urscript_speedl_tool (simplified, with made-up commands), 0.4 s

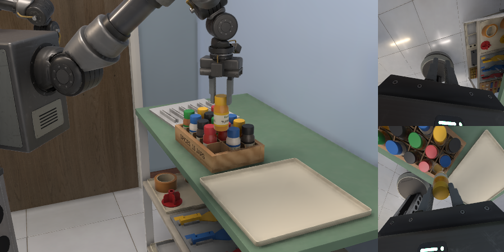R 84 376 1165, 0 100 -1, 93 0 -35, 36. L -526 444 1590, 0 100 0, 99 0 -16, 16. Base. Camera 1375, -1 36 93, 100 2 0

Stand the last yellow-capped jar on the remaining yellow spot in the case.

right: speedl(in_tool([0.014, -0.020, 0.006, 0.00, 0.00, 0.00]), a=5)
right: rq_move(183)
left: speedl(in_tool([0.000, 0.000, 0.000, 0.00, 0.00, 0.00]), a=5)
left: rq_move(217)
set_base([0.000, 0.000, 0.000])
